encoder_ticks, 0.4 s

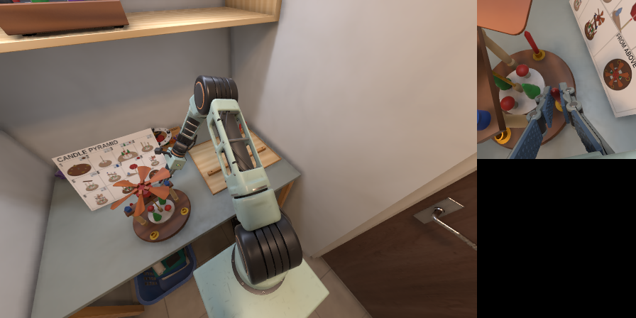R joints 13 58 19 90 37 42 -122, 569 177 115, -1 64 -77, 100 0 -1, 13. Torso joints 434. Base. Camera -13 93 789, 56 -35 -74, -53 -85 0
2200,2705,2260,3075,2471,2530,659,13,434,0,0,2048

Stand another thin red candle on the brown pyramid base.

2201,2720,2261,3069,2470,2522,652,9,434,0,0,2048
